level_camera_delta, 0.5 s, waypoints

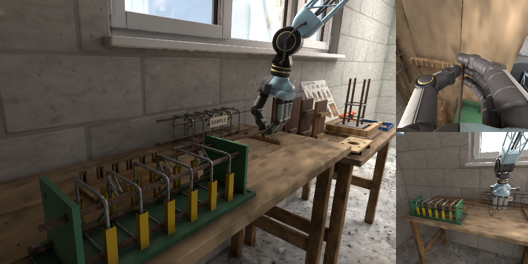R 233 213 886, -13 98 12, 71 17 -69, 3, tips 0 -13 174, 30 -2 172, 0 14 179, -30 13 179. Camera 318, 0 25 97, 100 -2 0

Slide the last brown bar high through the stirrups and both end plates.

R474496471500501500497t500521490i500499500m500480491r500481492
